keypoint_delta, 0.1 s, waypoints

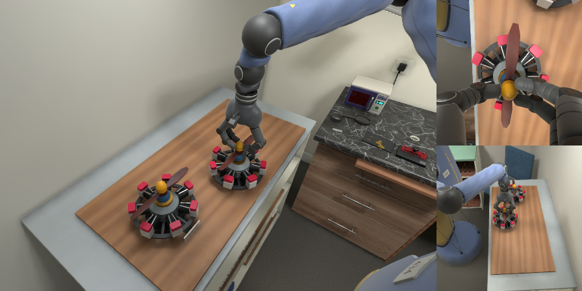R 89 527 587, 0 100 0, -83 0 56, 19, tips 0 -23 159, 15 18 159, -15 18 160. Base. Camera 672, 3 66 75, 100 -4 0

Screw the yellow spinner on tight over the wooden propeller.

R501502501485500504515500494t500505498i500495498m500494498 B500500500
